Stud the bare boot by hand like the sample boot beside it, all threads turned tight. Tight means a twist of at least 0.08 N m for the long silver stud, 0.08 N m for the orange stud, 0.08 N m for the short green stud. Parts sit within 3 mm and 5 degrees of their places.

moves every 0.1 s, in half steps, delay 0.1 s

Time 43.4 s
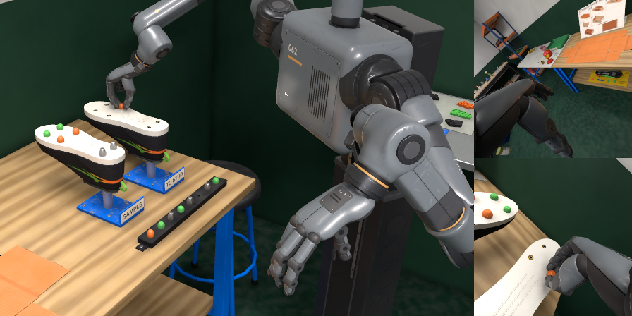C529 R428698670500600499414500551009t516533623i524558624m506560624r487540564e511600695 L533652437500600501590499544096t517513622i529394623m506393625r482393621e609666477

R496502502500618500500t502511497m500494498
R498502502500620500500r500500497
R500502504500622498500
R500502504500622498500r500501497e414508447
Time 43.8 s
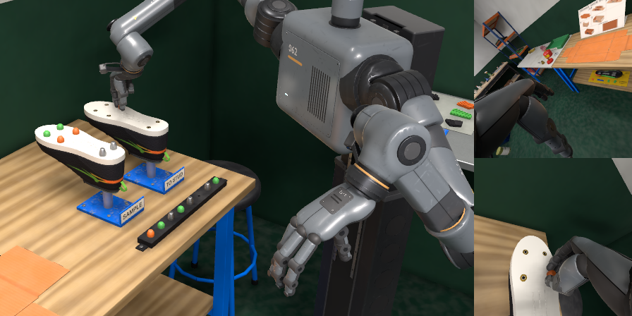C529 R427698671499600499492501600009t516533623i524557624m506560624r487541560e492602687 L532652436501600501590499544096t517513622i529394623m506393625r482393621e609666477

R502502504500622498500
R502502502500622498500
R502502502500620498500r500501498
R504502502500620500500
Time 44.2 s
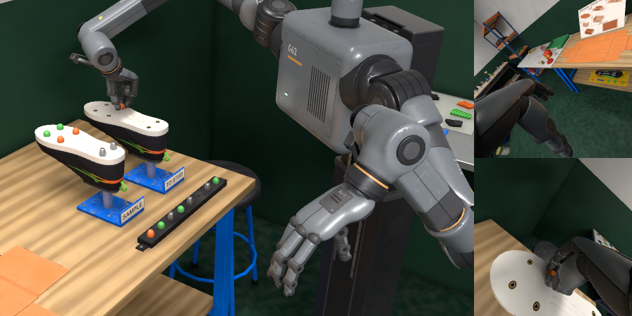C529 R427698671500600500566500575009t517533623i524557624m506559624r487542558e479605678 L532652436501600501590499544096t517513622i529394623m506393625r482393621e609666477

R504502502500620500500e483524488
R506502499498622500500
R506504499498622500500
R504504500498620500500
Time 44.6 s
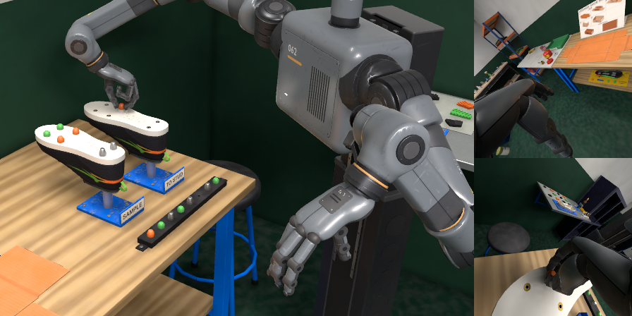C529 R428698672500600501599500485009t517533623i524557624m506559624r486542556e478610678 L532652437501600501590499544096t517513622i529394623m506393625r482393621e609666477

R504504498498620500500
R504504498498622500500
R504504498498622500500
R502504498498620502500
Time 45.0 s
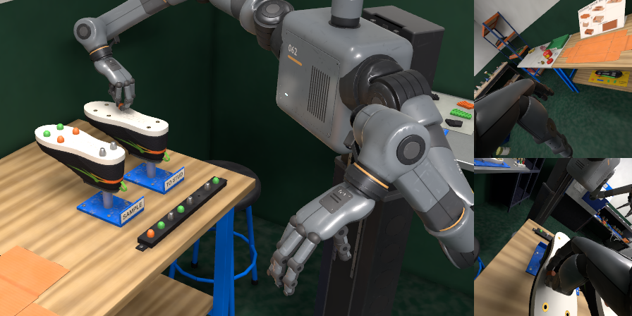C529 R428698671500600501560500420008t516533623i524557624m506559624r486542556e487609685 L532652437500600501590499544096t517513622i529394623m506393625r482393621e609666477

R502502498498620502500t501509498i500497499m500497499
R502500498498614500500t501503500i500499500m500499500
R500498498498596500500t500499500i500501500m500501500
R500496500498526502500t501499500i500501500
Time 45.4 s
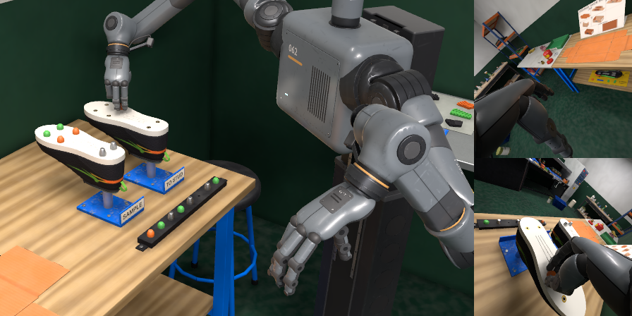C529 R429697671501600500473501404010t515532623i524557624m506560625r486542556e503601692 L533652437501600501590499544096t517513622i529394623m506393625r482393621e609666477

R500494500500452502500t501498500i500502500m500501500
R498494502500408500500t501497500i500503500m500502499
R496494502500390500500t500496500i501506500m500504500r500499502e424532468
R498496504500382500500t500498500i501507500m500504500r500499505
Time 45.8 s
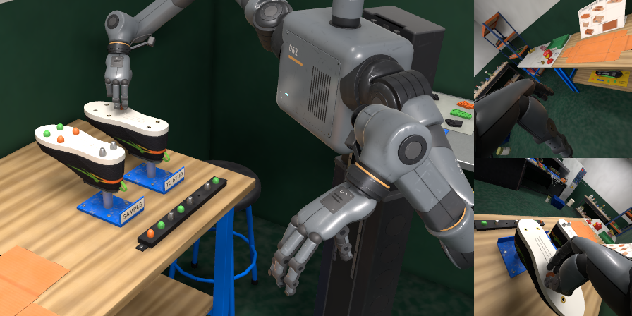C529 R429696671500600500517500401015t517529623i525559624m506562624r486542556e493606688 L533652436500600501590499544096t517513622i529394623m506393625r482393621e609666477

R496494502502380500500r500500506
R500498502502378500500m500502500r500499506
R498496500502378500500r500499505e451506459
R496498500502378500500r500499504
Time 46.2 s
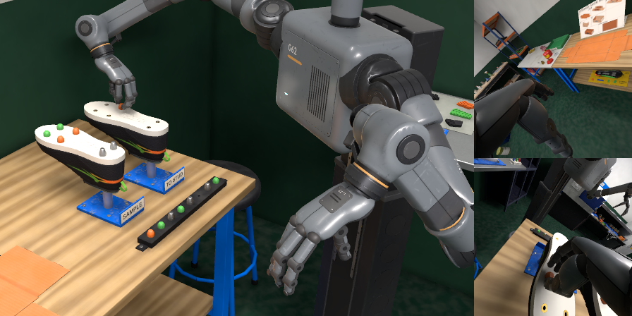C529 R429696671500600500592500461021t516528623i525566624m506566624r487541564e480610680 L533652437501600501590499544096t517513622i529394623m506393625r482393621e609666477

R494498501502380500500
R496498500502380500500
R496498500502380500500
R498498500502380500500
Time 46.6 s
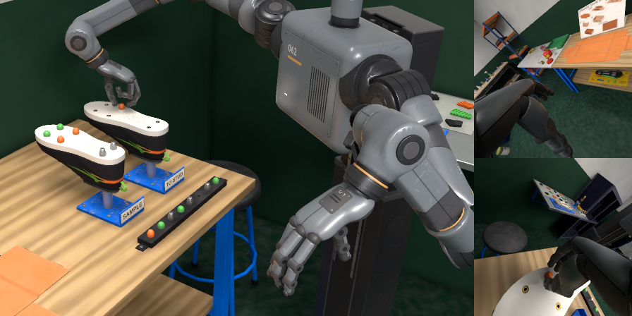C529 R428696671500600500593500536021t516528623i525566624m506566624r487540566e479607677 L532652436501600501590499544096t517513622i529394623m506393625r482393621e609666477

R498498498502378502500
R496500498500378502500
R498502498500380500500
R500504498502382500500
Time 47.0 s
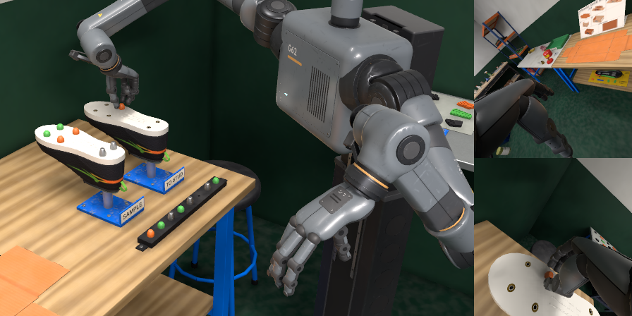C529 R427696671500600500519500598021t516528623i525566624m506566624r487540566e488602684 L532652436501600501590499544096t517513622i529394623m506393625r482393621e609666477

R500506496500384502500t500502500i500498500m500498500
R502506496500396500500t500505500i500496500m500495500
R502506498500412500500e568500531
R500504498500450502500t500504500i500496500m500495500
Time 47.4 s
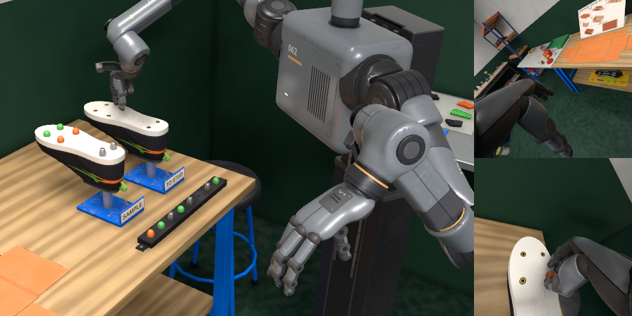C529 R428697671501600500451500587016t516531623i525563624m506563624r487540566e503601692 L533652437501600501590499544096t517513622i529394623m506393625r482393621e609666477

R500502498498482502500t500499500i500496500m500495500
R500502502500498500500i500496500m500495500
Ri500496500m500501500
Ri500496500
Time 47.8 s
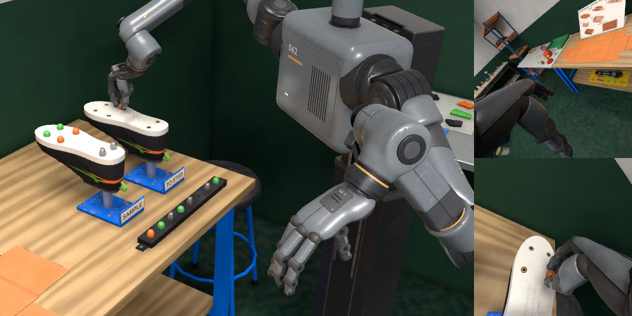C529 R427697671500600500438499579012t517531623i525559625m506559625r487540566e505601693 L532652437501600501590499544096t517513622i529394623m506393625r482393621e609666477

R502502500498506500500i500495500
R502506502498536500500t501505499i500498499m500496499
R502510504500568500500t501510498i500496498m500493498r500500497
R502512502500594498500t502514496i500494497m500492497
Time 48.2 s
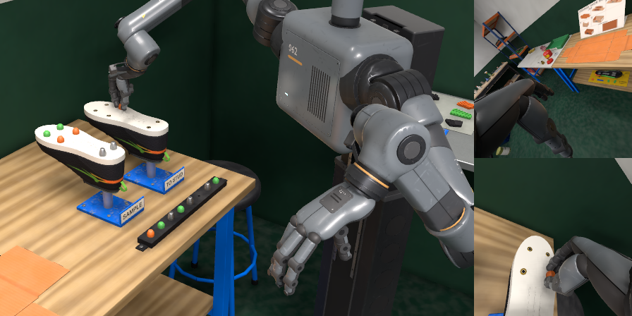C529 R427698671499600500460500592010t516531623i524557625m506559624r487540566e499601690 L533652437500600501590499544096t517513622i529394623m506393625r482393621e609666477

R504514504500610498500t502516495i499493497m500492497r500500497
R504514504500616498500i499492497r500500497
R506514501500616498500r500500497
R506514501500618498500r500500497
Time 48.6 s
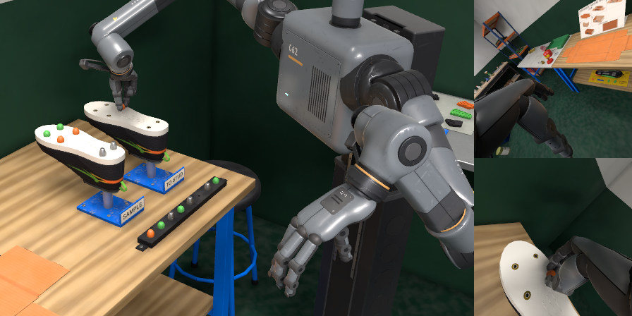C529 R428698671499600500540501592008t516533623i524557624m506558624r487540562e484603681 L533652436500600501590499544096t517513622i529394623m506393625r482393621e609666477

R506514499500618498500e454524465
R506514497498616498500i499493498m500492497r500501497e467522473
R506514497498616498500
R504514496498618498500
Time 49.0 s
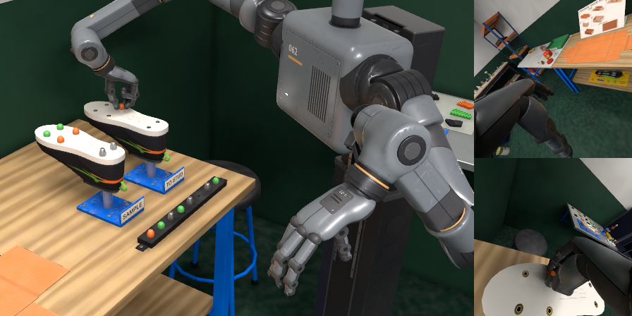C529 R428698671499600500592501539008t516532623i524556624m506558624r487541559e478608677 L533652436500600501590499544096t517513622i529394623m506393625r482393621e609666477

R504514496498618498500t502516495r500501498
R502514496498616498500
R502514496498616498500
R500514496498618498500
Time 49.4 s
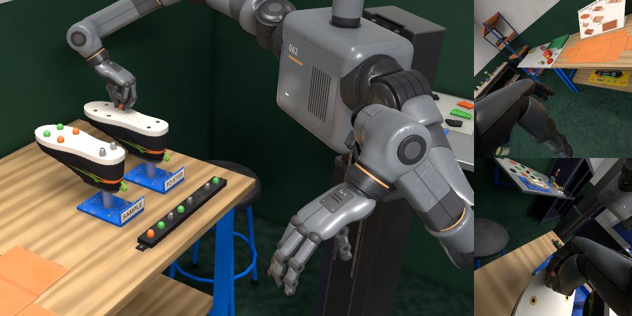C529 R428698671499600501590501455008t516531623i524556624m506557624r487542556e481611681 L533652437500600501590499544096t517513622i529394623m506393625r482393621e609666477

R497514494498616498500 L498500500
R497514494498616498500
R496514496496614500500
R494514497498604500500
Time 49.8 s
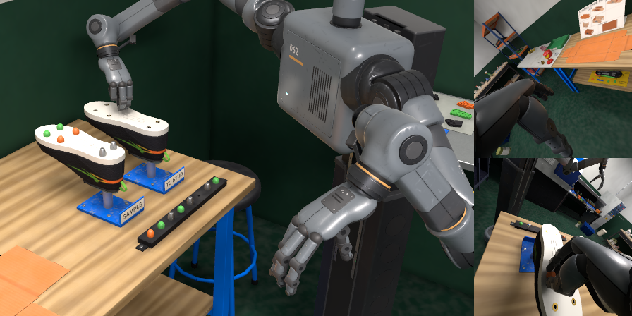C529 R429698671500600501526501403008t512531623i524554623m506558624r486542556e494606689 L533652437500600501590499544096t517513622i529394623m506393625r482393621e609666477

R494514499498588498500t509517495r500501500
R492514501498554498500
R494512503t509513497i500500499m500494497
R496506502t503504499i500501500m500498499r500499500
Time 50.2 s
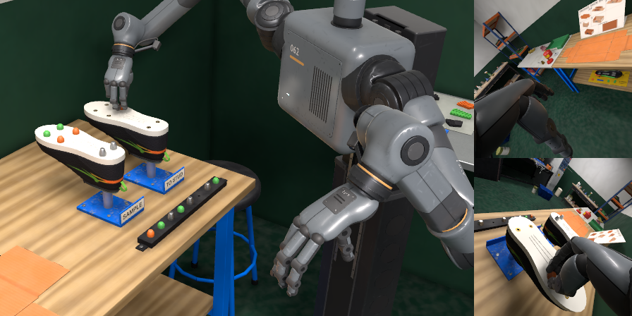C529 R429698670500600500475500403007t509532622i524551622m506559624r486543556e502601692 L534652436500600501590499544096t517513622i529394623m506393625r482393621e609666477

R498498502t501499500m500500501
R498492502t501498500i500502501m500501500
R498488502t501498500i500502500m500501499 L498500500
R498478500t500498500i500502500m500502499
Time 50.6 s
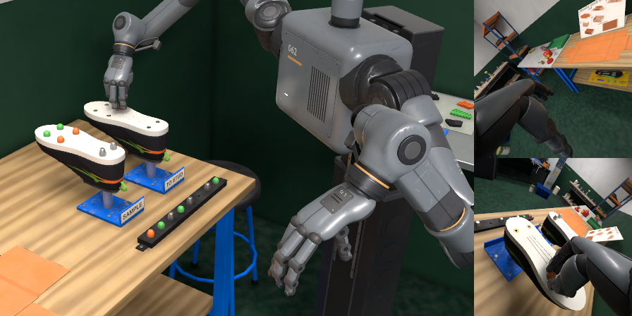C529 R429697670501600500475500403010t510530622i524554623m506560625r487542556e503601692 L533652436501600501590499544096t517513622i529394623m506393625r482393621e609666477

R500472502t501495500i501508500m500506500r500500502 L498500500
R502480502t504495501i501511502m500507501r500499505
Rt505497501i501511501r500500506 L500500500
Rt505500501i501507501m500503500r500499505
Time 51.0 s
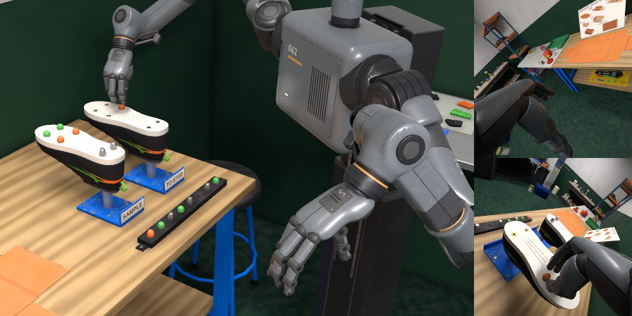C529 R429692671500600500475500403023t512525623i525563624m506566625r487541560e505599692 L532652436500600501590499544096t517513622i529394623m506393625r482393621e609666477

R498500498r500499505 L502500500
R500498496500498500500t502502500i500500501m500499500r500499504
R506490481500482500500t501501500m500499500
R512484459500462500500
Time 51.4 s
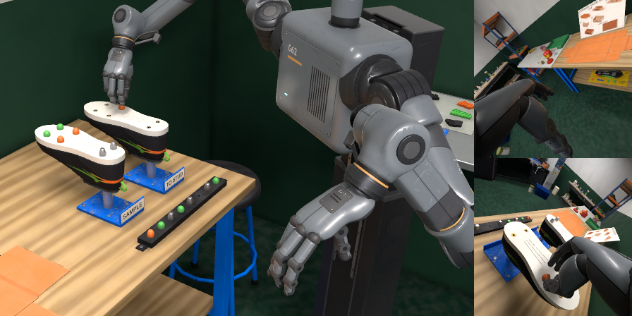C529 R429692670500600500477500403024t516526624i525567625m506567625r487540566e505600692 L532652436501600501590499544096t517513622i529394623m506393625r482393621e609666477

R518488426500432500500r500500501
R525494399500408500500
R530498386500396500500
R532498382500390500500e426522464
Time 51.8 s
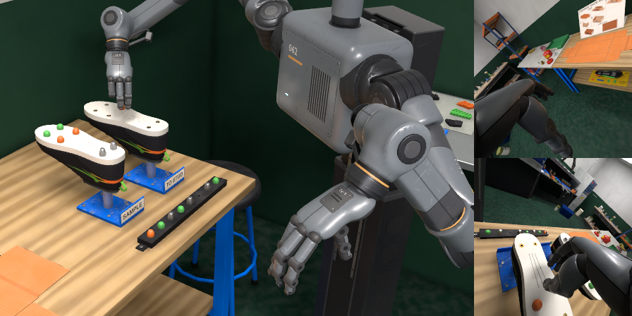C529 R434690650500600500540500408024t517526624i525567625m506567625r487540567e495603689 L532652437501600501590499544096t517513622i529394623m506393625r482393621e609666477

R532498382502390500500e418518450
R532496382502390500500
R534498382502390498500
R532496384500392498500
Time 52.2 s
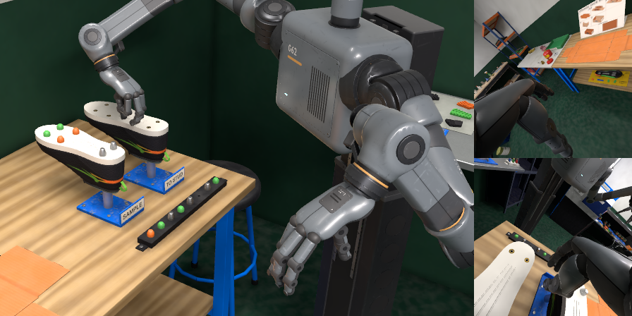C529 R440689628500600500591501458024t517526624i525567625m506567625r487540567e478607677 L533652437501600501590499544096t517513622i529394623m506393625r482393621e609666477

R532496384500392500500
R532498384500392500500e430506395
R534498384502392500500e437504380
R534498384502392500500e451498379
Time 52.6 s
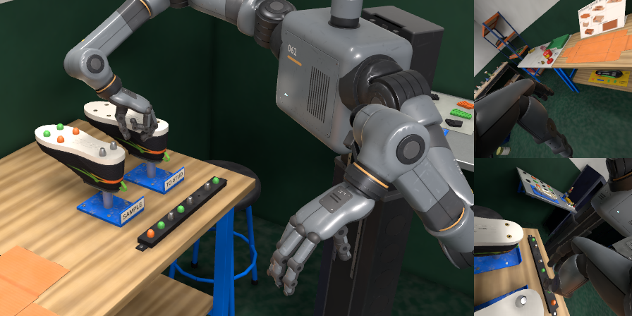C529 R448689600500600500588500547024t517526624i525567625m506567625r487540567e463609654 L532652437501600501590499544096t517513622i529394623m506393625r482393621e609666477

R532504388500392500500
R529518398500392502500
R526552425500394502500
R523588453500398500500
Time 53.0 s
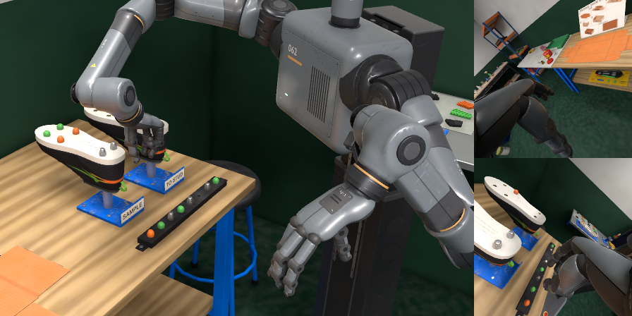C529 R454692580500600500535500594024t517526624i525567625m506567625r487540567e457611629 L533652436501600501590499544096t517513622i529394623m506393625r482393621e609666477

R516612478500410500500
R511622491498426500500
R508612497498456500500
R504590502498482500500
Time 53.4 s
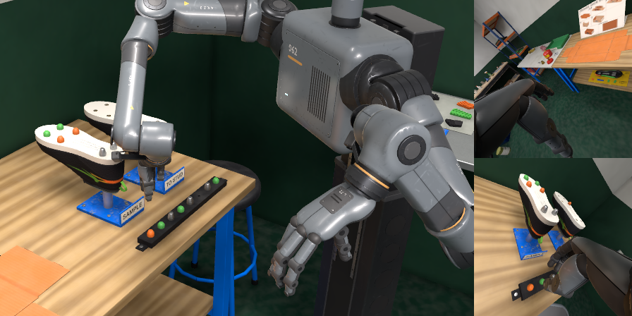C529 R457718575500600500473500596024t517526624i525567625m506567625r487540567e457620619 L532652436501600501590499544096t517513622i529394623m506393625r482393621e609666477

R500552502
hold
hold
hold
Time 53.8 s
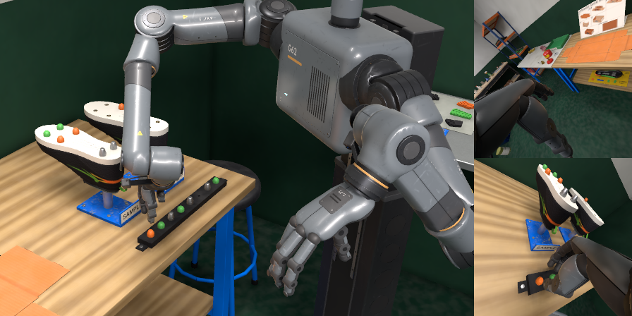C529 R457725575500600500471500596024t517526624i525567625m506567625r487540567e457624618 L532652436501600501590499544096t517513622i529394623m506393625r482393621e609666477

hold
R500528500e503512488
R500554498
R500560500
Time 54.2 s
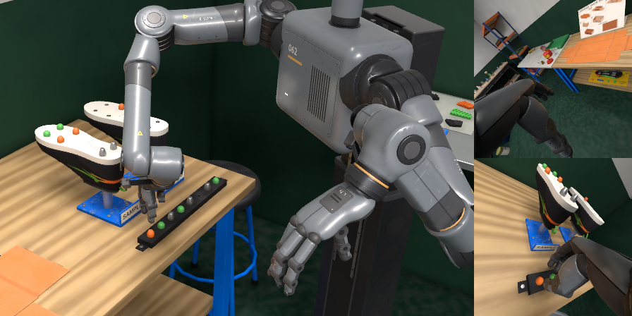C529 R457729575500600500471500596024t517526624i525567625m506567625r487540567e458627615 L533652436500600501590499544096t517513622i529394623m506393625r482393621e609666477

R500548500t500503500i500495499m500497500
R500536500500500500500t500505500i499493499m500495500
R500526502m500495500
R500512500t500504500i500496500m500495500
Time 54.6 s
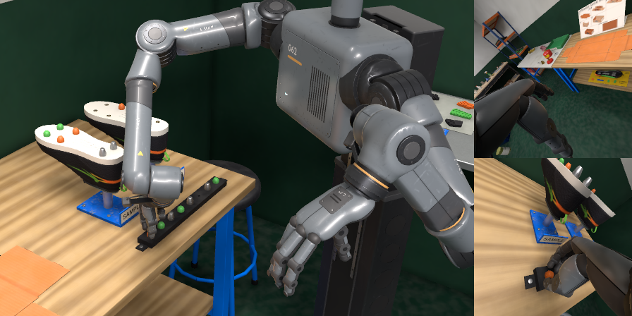C529 R457738575500600500471500596016t517530624i525561624m506563625r487540567e459632613 L532652436501600501590499544096t517513622i529394623m506393625r482393621e609666477

R500508502t500504500i500496500m500495500
Rt500504500i500496500m500495500
Rt500502500i500499500m500499500
Rt501507498i500498499m500498498r500500499
